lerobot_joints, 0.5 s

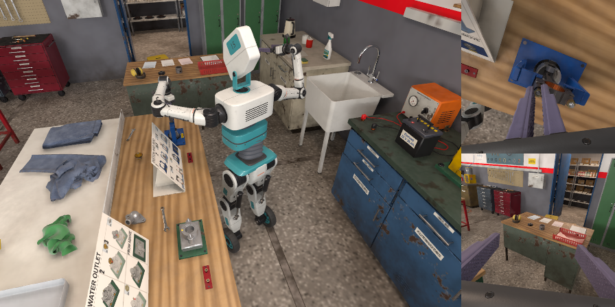R joints 9 67 66 119 -94 89 10, 390 -495 563, 98 8 -19, 7 -100 -6, 128. L joints 94 41 -85 78 -89 97 132, 545 264 222, 0 0 -100, 100 8 0, 12. Torso joints 398. Base. Camera -1095 954 1235, 63 -46 -62, -61 -79 -2
{"right_j1.pos": 9.3, "right_j2.pos": 66.7, "right_j3.pos": 66.4, "right_j4.pos": 118.5, "right_j5.pos": -94.5, "right_j6.pos": 89.0, "right_j7.pos": 9.6, "right_grip.pos": 100, "left_j1.pos": 93.8, "left_j2.pos": 40.8, "left_j3.pos": -85.4, "left_j4.pos": 77.9, "left_j5.pos": -88.5, "left_j6.pos": 97.4, "left_j7.pos": 131.8, "left_grip.pos": 9, "t1.pos": 398.2, "forward.pos": 0.0, "left.pos": 0.0, "turn_left.pos": 0.0}

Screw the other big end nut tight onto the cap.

{"right_j1.pos": 9.3, "right_j2.pos": 66.7, "right_j3.pos": 66.3, "right_j4.pos": 118.5, "right_j5.pos": -94.5, "right_j6.pos": 88.9, "right_j7.pos": 9.6, "right_grip.pos": 100, "left_j1.pos": 93.2, "left_j2.pos": 40.8, "left_j3.pos": -84.7, "left_j4.pos": 78.0, "left_j5.pos": -89.1, "left_j6.pos": 97.7, "left_j7.pos": 90.1, "left_grip.pos": 0, "t1.pos": 398.0, "forward.pos": -0.2, "left.pos": -0.1, "turn_left.pos": 0.0}
